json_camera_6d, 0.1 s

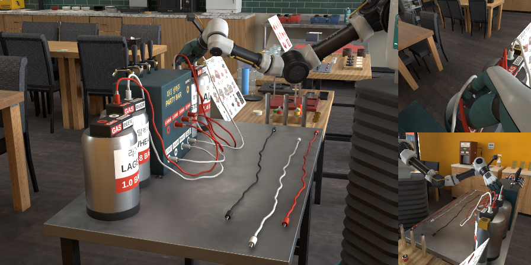R -87 -256 1902, -67 73 17, -10 -31 95, 0, tips 15 37 124, 21 50 125, 6 43 64, -10 41 57, -21 40 52. Base. Camera 630, 0 -95 -30
{"arm": {"position": [-0.087, -0.256, 1.902], "rotation": [-0.740, -0.612, -0.277, -0.095, -0.313, 0.945], "gripper": 0.000, "thumb": [0.015, 0.037, 0.124], "index": [0.021, 0.050, 0.125], "middle": [0.006, 0.043, 0.064], "ring": [-0.010, 0.041, 0.057], "little": [-0.021, 0.040, 0.052]}, "base": [0.000, 0.000, 0.000]}

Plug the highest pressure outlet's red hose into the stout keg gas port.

{"arm": {"position": [-0.086, -0.236, 1.910], "rotation": [-0.753, -0.599, -0.272, -0.095, -0.311, 0.946], "gripper": 0.000, "thumb": [0.016, 0.053, 0.118], "index": [0.019, 0.035, 0.119], "middle": [0.006, 0.044, 0.063], "ring": [-0.010, 0.041, 0.057], "little": [-0.021, 0.041, 0.051]}, "base": [0.000, 0.000, 0.000]}
